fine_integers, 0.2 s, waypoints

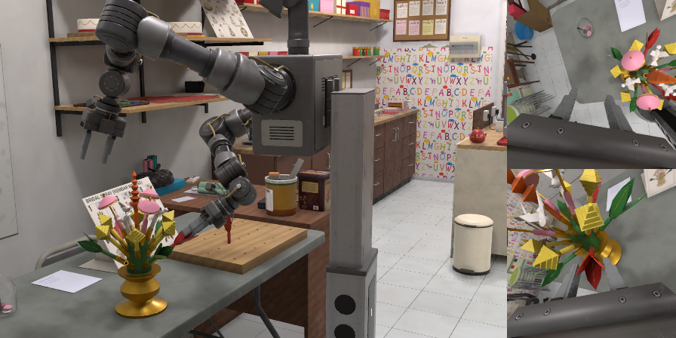R 366 119 233, 72 40 -57, 17 -90 -41, 42. L 534 343 498, 29 17 -94, -57 -76 -31, 51. Base. Camera -448 1703 769, 35 -92 -19, -94 -35 -2
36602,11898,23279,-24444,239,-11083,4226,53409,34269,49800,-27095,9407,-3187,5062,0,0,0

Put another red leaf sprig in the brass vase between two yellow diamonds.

37233,12247,22749,-24477,230,-11064,3251,53401,34263,49807,-27069,9481,-3230,5062,-1,0,-3
